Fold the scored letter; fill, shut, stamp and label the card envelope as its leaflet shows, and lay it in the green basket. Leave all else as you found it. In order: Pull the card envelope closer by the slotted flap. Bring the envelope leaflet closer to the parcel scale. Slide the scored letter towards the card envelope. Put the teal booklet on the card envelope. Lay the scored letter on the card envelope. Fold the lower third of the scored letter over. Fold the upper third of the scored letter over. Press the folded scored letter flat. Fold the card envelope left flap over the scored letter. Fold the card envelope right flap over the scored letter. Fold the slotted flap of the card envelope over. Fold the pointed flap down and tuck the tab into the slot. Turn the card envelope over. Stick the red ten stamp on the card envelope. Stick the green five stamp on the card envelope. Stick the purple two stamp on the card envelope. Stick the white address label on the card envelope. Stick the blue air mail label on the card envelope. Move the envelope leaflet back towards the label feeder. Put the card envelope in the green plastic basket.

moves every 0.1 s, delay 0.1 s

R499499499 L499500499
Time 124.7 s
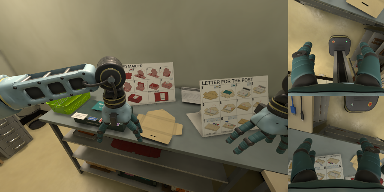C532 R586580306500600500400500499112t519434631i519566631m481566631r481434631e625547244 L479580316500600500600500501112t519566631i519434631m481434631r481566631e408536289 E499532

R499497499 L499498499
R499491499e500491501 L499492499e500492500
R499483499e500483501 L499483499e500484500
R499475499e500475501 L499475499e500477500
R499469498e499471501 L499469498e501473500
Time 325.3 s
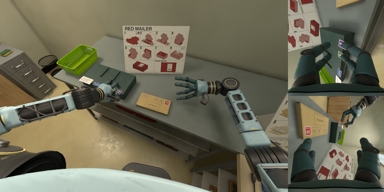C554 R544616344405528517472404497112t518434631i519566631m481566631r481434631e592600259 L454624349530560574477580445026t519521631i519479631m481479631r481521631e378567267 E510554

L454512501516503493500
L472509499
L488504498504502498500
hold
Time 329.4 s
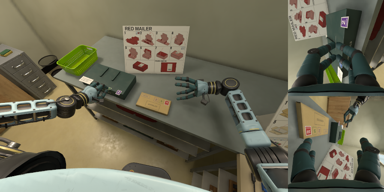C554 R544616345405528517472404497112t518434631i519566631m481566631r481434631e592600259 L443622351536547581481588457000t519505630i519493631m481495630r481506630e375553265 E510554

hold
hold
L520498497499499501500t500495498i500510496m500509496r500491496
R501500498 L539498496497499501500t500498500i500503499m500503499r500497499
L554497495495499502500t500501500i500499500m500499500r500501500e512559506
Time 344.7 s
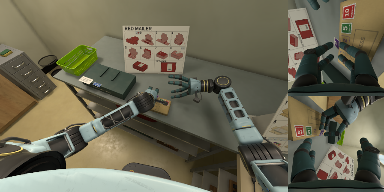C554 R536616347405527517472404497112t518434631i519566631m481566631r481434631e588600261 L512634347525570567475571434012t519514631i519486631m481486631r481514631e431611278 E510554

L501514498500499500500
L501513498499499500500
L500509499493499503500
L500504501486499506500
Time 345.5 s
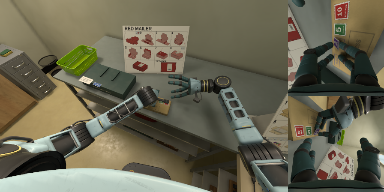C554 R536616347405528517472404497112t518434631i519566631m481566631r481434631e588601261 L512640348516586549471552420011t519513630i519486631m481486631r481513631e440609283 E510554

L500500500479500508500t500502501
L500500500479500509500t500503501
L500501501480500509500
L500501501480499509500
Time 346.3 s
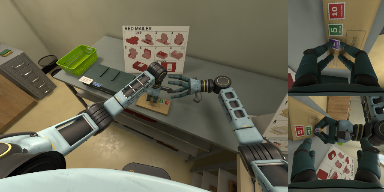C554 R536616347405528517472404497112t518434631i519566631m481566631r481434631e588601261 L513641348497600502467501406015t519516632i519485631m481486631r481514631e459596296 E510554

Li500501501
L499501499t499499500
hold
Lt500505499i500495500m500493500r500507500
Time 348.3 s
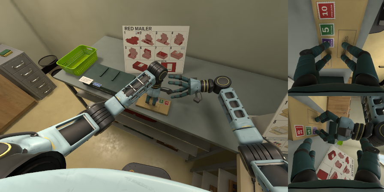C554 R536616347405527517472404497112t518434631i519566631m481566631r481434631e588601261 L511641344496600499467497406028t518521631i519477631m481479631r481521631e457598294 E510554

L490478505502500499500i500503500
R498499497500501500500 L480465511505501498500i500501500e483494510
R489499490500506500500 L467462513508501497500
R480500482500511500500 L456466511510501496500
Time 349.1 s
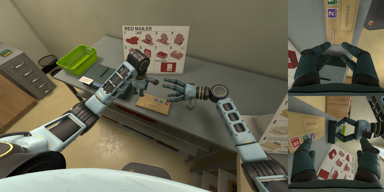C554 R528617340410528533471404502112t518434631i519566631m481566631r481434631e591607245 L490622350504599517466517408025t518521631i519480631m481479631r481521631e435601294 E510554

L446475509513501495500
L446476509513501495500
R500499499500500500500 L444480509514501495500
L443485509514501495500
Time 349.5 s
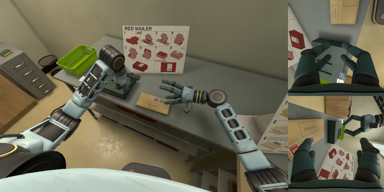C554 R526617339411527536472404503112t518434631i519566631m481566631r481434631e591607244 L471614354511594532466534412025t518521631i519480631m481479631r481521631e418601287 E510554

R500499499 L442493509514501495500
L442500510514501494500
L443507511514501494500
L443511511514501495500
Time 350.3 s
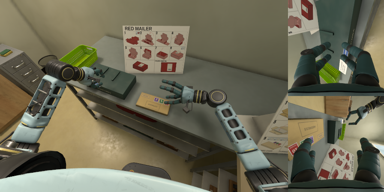C554 R526616339411528536472404503112t518434631i519566631m481566631r481434631e592607244 L432616363526576560471565430025t518521631i519480631m481479631r481521631e397601260 E510554

L443516511514500495500
L444517511513500495500
L444517511513500495500
L444516512513500494500
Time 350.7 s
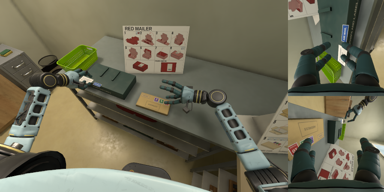C554 R526616339411528536471404503112t518434631i519566631m481566631r481434631e592607245 L412621368531563571475577442025t518521631i519480631m481479631r481521631e397603253 E510554

L444516512514501494500
L448515511513500495500
L465511507509500497500
L484505503505500498500
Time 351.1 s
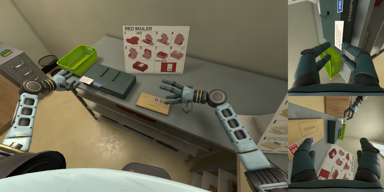C554 R527616339411528536471404503112t518434631i519566631m481566631r481434631e592607244 L393627372536549580480587455025t518521631i519480631m481479631r481521631e399603256 E510554

hold
hold
hold
hold
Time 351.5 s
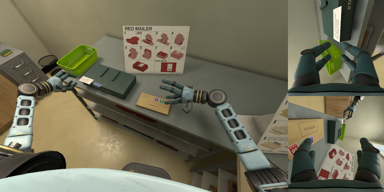C554 R526616339411528536471404503112t518434631i519566631m481566631r481434631e592607244 L390627373536546581481589458025t518521631i519480631m481479631r481521631e399603257 E510554

hold
R501500499 L502499499
L503499499
hold
hold
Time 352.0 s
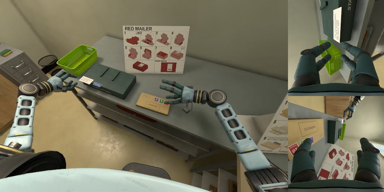C554 R527617339411528536471404503112t518434631i519566631m481566631r481434631e592607244 L391627373536546581481589458025t518521631i519480631m481479631r481521631e399603257 E510554

hold
L504506507t500499500i500501500
L506513513t500496499i500506499m500506499r500495499
L507515516t500499500i500501500m500501500r500499500
L506512513t500496499i500506498m500506499r500494499
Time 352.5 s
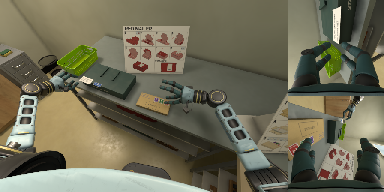C554 R527617339411528536471404503112t518434631i519566631m481566631r481434631e592607245 L392630376537546581481589458021t518519631i519482631m481481631r481519631e401604261 E510554

L504506507t500501500i500499500m500499500r500500501
R501499498 Lt500501500
Li500497501
Lr500501500
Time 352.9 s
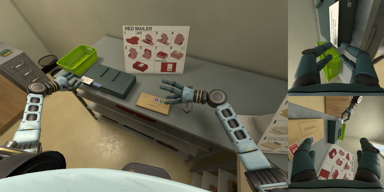C554 R527617339411528536471404503112t518434631i519566631m481566631r481434631e592607244 L393633378537546581481589458020t518519631i519482631m481482631r481518631e402604263 E510554

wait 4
L500498499
hold
L500499499
hold
hold
hold
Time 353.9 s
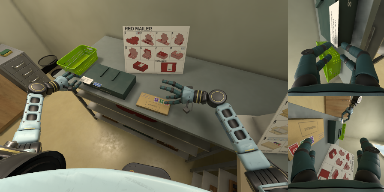C554 R527617339411528536471404503112t518434631i519566631m481566631r481434631e592607244 L393633378536546581481589458022t518519631i519481631m481481631r481519631e402604263 E510554

L501498499t500496500i500505500m500504500r500495500
hold
Lt500496500i500505500m500504500r500495500
Lt500496500i500505500m500504500r500495500
Lt500496500i500505500m500504500r500495500
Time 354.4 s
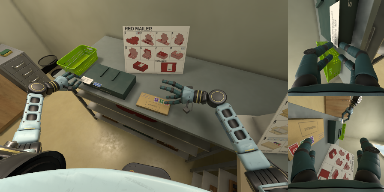C554 R527617339411528536471404503112t518434631i519566631m481566631r481434631e592607244 L393633378536546581481589457011t518514631i519487631m481485631r481513631e402604263 E510554

Lt500496500i500505500m500504500r500495500
Lt500496500i500505500m500504500r500495500
Lt500496500i500505500m500504500r500495500
L502496499t500496500i500505500m500504500r500495500
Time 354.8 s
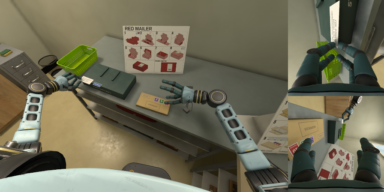C554 R527617339411528536471404503112t518434631i519566631m481566631r481434631e592607244 L393633378536546581481589457001t518510631i519492631m481490631r481507631e402604263 E510554

L504491498t500495500i500501500m500504500
L507485498t501500500m500504500
L510481497t501498499i500504498m500502499r500497499
L512477495t501495497i500510496m500506497r500492496
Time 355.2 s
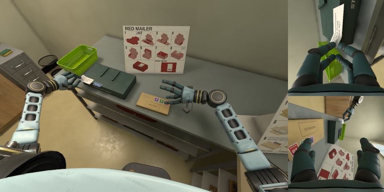C554 R527617339411528536471404503112t518434631i519566631m481566631r481434631e592607244 L395629378536547581481588457002t518511632i519492632m481492631r481506632e401604261 E510554

L512473494t500489495i500514494m500511494r500487493
L512470492t501486494m500512494r500486493
L509471489500500500500t500491496
L502477482t500494498i500507497m500508497r500491496
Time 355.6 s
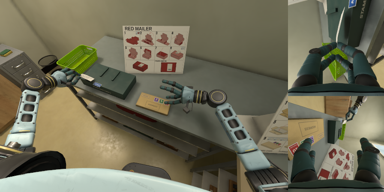C554 R527617339411527536472404503112t518434631i519566631m481566631r481434631e592607244 L398619376536547581481588457000t519508630i519496631m481493630r481504631e398603258 E510554

L495482476t500493497i500509496m500509496r500490495
L494489479t500492497i500510495m500510495r500489494
Lt500491496i500511494m500512494r500487493
hold
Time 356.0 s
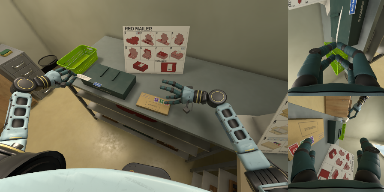C554 R527617339411528536471404503112t518434631i519566631m481566631r481434631e592607245 L397615369536547581481588457000t519508631i519496631m481493630r481504631e397602252 E510554

hold
hold
R501499499 L521499492t500494497i500509496m500509496r500491495
L542499486501499501500t500498499i500503499m500503499r500497499
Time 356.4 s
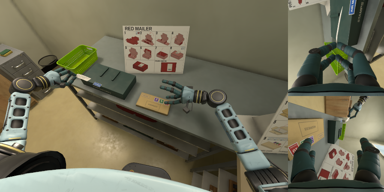C554 R527617339411528536471404503112t518434631i519566631m481566631r481434631e592607244 L398615369536547581481588457000t519507631i519496630m481493630r481504631e398603251 E510554

L558498481t500501500i500499500m500499500r500501500
L562497480501499502500t500503500i500497500m500497500r500503500
L562497481t500505500i500495500m500495500r500505500e521514482
L561498481501499501500t500510500i500488500m500493500r500510500
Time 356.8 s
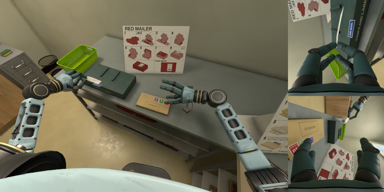C554 R527617339411527536472404503112t518434631i519566631m481566631r481434631e592607245 L419615363534547582480588457002t519511631i519493631m481490631r481507631e403607243 E510554

L561499481t500510500i500490500m500494500r500509500
L561499481501499501500t500508500r500507500
L561498481t500505500m500498500
L561498480500500501500
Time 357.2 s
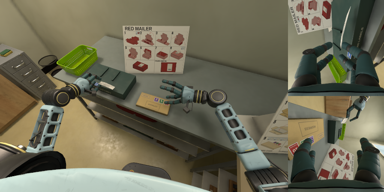C554 R527616339411528536471404503112t518434631i519566631m481566631r481434631e592607245 L440615356532547583479588458022t519521631i519483631m481484631r481516631e413612238 E510554

L561498480500500501500t500501500m500499500
L561498481501499501500t500499500e543512490
L560499481501499501500t500498500e546510489
L560500481501499501500t500497500
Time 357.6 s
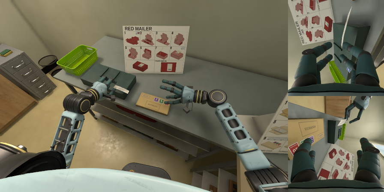C554 R527616339411528536471404503112t518434631i519566631m481566631r481434631e591607245 L461614350530547583479588458022t519521631i519483631m481483631r481517631e428616234 E510554

L560503481
L559507481500500502500t500498501
L558513481501500502500t500498501
L555519482501499501500
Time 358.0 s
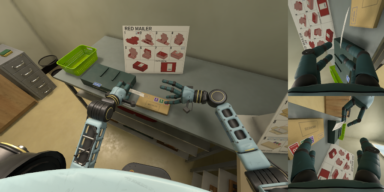C554 R527616339411527536472404503112t518434631i519566631m481566631r481434631e591607245 L482617343528547584477588458020t519519632i519483631m481483631r481517631e443616229 E510554

L549528484501499501500e522494485
L540533487e512495490
L525527491
Lt500500499
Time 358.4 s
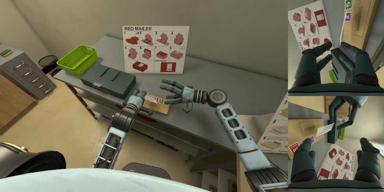C554 R527617339411527536472404503112t518434631i519566631m481566631r481434631e591607245 L497627339526546585477588459019t519518632i519483631m481483631r481517631e450614224 E510554

hold
hold
hold
hold
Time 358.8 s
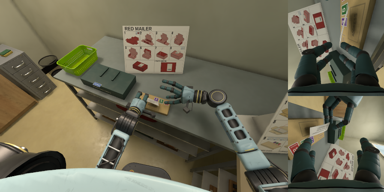C554 R527617339411527536472404503112t518434631i519566631m481566631r481434631e591607245 L498628339527546584477588459019t519518631i519483631m481483631r481517631e450614224 E510554

hold
L498500500
R498499499 L497500500
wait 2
Lt500501500
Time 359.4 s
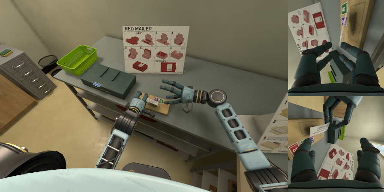C554 R526616339411527536472404503112t518434631i519566631m481566631r481434631e591607245 L497628339527546584477588459019t519518631i519483631m481483631r481517631e449614224 E510554

Lt500501501
hold
hold
hold
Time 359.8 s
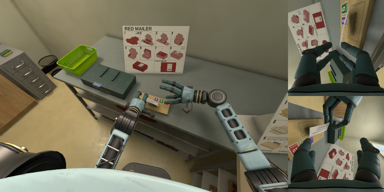C554 R526616339411527536472404503112t518434631i519566631m481566631r481434631e591607245 L497628339527546584477588459020t519519632i519483631m481483631r481517631e449614224 E510554

L501506499498502494500
R498500499 L502513499495504489500
R489503499 L502517500494505485500t500499499
R478506498 L502517500494505484500
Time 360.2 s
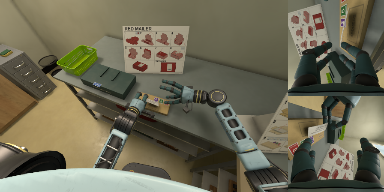C554 R526617339411527536472404503112t518434631i519566631m481566631r481434631e591608245 L498631339533547582482588457020t519519632i519483631m481483631r481517631e445615226 E510554

R474508499 L500514500495503489500
R477509499 L500510499
R484510499 L500506499
R491511499 L500503499500500499500
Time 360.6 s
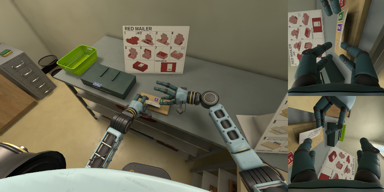C554 R518620339411527536472404503112t518434631i519566631m481566631r481434631e587609246 L499636339541547578492587452019t519518631i519483631m481483631r481517631e441616228 E510554

R496512499
R499512499
R501512498 Lt499501500
R501511498
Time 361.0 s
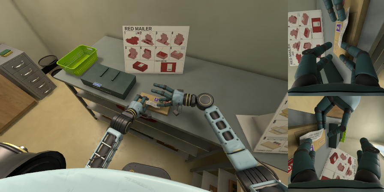C554 R517624339411527536472404503112t518434631i519566631m481566631r481434631e586610245 L499636339541546578492588452019t519518631i519483631m481483631r481517631e441616228 E510554

R502510498
R501508499
R500506499 L499499499t501500501
L497500499
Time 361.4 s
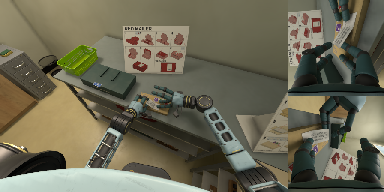C554 R518627339411527536472404503112t518438633i519566631m481566631r481434631e585611245 L499636339541546578492588452020t518519631i519483631m481483631r481517631e441616228 E510554

Rt500494497 L496500498
Rt500492497 L495500498
Rt500491496r500498499 L495499498
Rt500490496 L494499497t500498499
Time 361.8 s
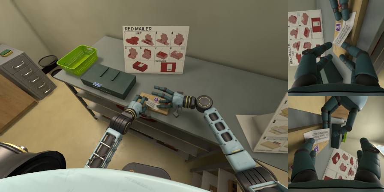C554 R518627339411528536472404503110t519439633i519566631m481566631r481436632e585611245 L498636338541546578492588452020t519520632i519483631m481483631r481517631e440616227 E510554

Rt500489495r500497498 L493498496
Rt500488495 L492499496
Rt500487495r500497498 L491498496
R499501500r500497499 L489496495
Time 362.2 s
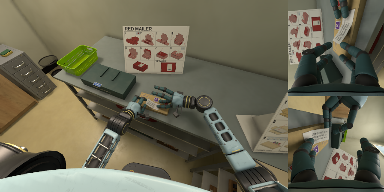C554 R518627339411527536472404503112t518438632i519566631m481566631r481435631e585611245 L495636337541546578492588452018t519518631i519483631m481483631r481517631e437615226 E510554

R495496501t501486495r500497499 L489495495
R491490502 L490495496
R489484503t500488495r500500501 L492494497
R488481503r500501501 L493494497
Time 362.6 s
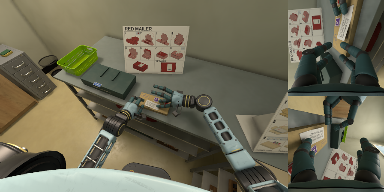C554 R516625339411528536471404503112t519429630i519566631m481566631r481432630e585610246 L492634336541546578492588452018t519518631i519483631m481483631r481517631e434615225 E510554

R492484502t500500499r500502501
R496490500t500507503
Rt500508504
Rt500506503
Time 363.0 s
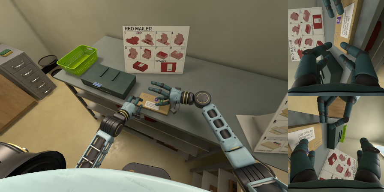C554 R513620340411528536471404503112t519429629i519566631m481566631r481434631e585610247 L491633335541546578492588452018t519518631i519483631m481483631r481517631e433614224 E510554

hold
hold
Rt500501500
hold
L500500498
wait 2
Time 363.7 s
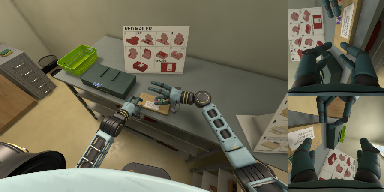C554 R513620340411527536472404503112t519434631i519566631m481566631r481434631e585610247 L491633335541546578492588452018t519518631i519483631m481483631r481517631e433614224 E510554

hold
R482502503 L482492504501500501500t500502500i500498500m500498500r500502500
R466506505 L464487509
R462510505 L449488512501500502500t500501500
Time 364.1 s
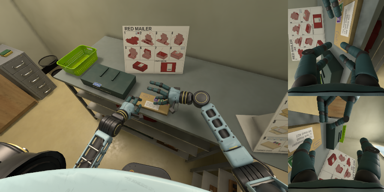C554 R508621341411527535472404503112t519434631i519566631m481566631r481434631e581610249 L485631336541546579492588453021t519519631i519482631m481482631r481518631e428614225 E510554

R472513504 L444493512501500502500
R486514501 L443497512501500503500
R498514499 L444498513501500503500
R508509495 L445498516502500503500
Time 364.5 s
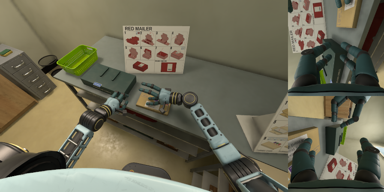C554 R502626342411527536472404503112t519434631i519566631m481566631r481434631e578612251 L466630341540547579489588454022t519519631i519481631m481481631r481519631e411609228 E510554

R515504493 L446497519
R520502492 L446497521501500503500
R522501492t500495498 L446497523501499503500
R523501492t500494498 L447497524502499503500
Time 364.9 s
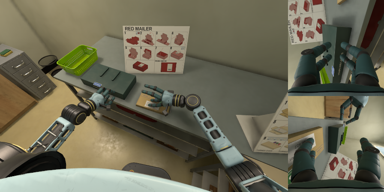C554 R508627340411527536472404503112t519438633i519566631m481566631r481434631e581612248 L447629348539547579486588455022t519519631i519481631m481481631r481519631e395599234 E510554

R523501491t500493498 L448497524502500503500
R523501491t500492497 L448497524501500503500e466460524
R521500491 L448496524501500503500e468455527
R514496494t500490496 L450496522501499503500e470447531
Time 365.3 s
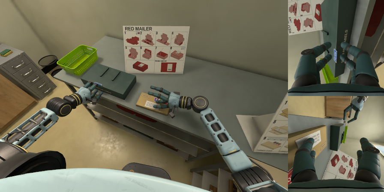C554 R515627338411527536472404503112t519438633i519566631m481566631r481434631e585611244 L429629357538547580483588456022t519519631i519481631m481481631r481519631e383585243 E510554

R507492496 L451496521501499503500e471427541
R501486499t500491496 L465496516501499502500
R498481500 L482497510
R497481512t500501500
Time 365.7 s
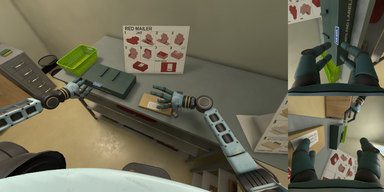C554 R516623337411528536471404503112t519428629i519566631m481566631r481434631e587610244 L416628363537547580481588457022t519519631i519481631m481481631r481519631e375563256 E510554

R496483530t500505502 L498498500
R496486546t500505502
R496488555
R497491545500500500500
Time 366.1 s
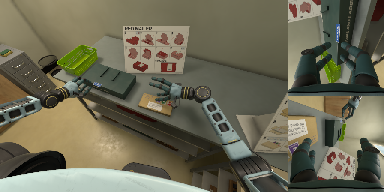C554 R514618351410527535472404503112t519433630i519566631m481566631r481434631e582607257 L415627363536547581482588457022t519519631i519481631m481481631r481519631e375562257 E510554

R499494525
R500497508
hold
hold
